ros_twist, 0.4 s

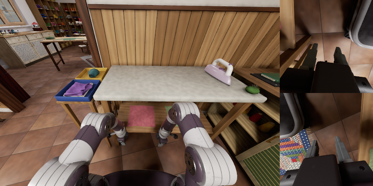R 373 -152 492, 3 7 -100, 100 0 3, 44. L 379 134 495, 4 -7 -100, -100 0 -4, 44. Base. Camera 28 17 1270, 78 -1 -62, 0 -100 1

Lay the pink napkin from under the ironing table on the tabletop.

right_twist: {linear: {x: 0.000, y: 0.000, z: -0.067}, angular: {x: 0.00, y: 0.00, z: 0.00}}
right_gripper: {position: 0.044}
left_twist: {linear: {x: -0.001, y: 0.000, z: -0.069}, angular: {x: 0.00, y: 0.00, z: 0.00}}
left_gripper: {position: 0.044}
cmd_vel: {linear: {x: 0.000, y: 0.000}, angular: {z: 0.000}}
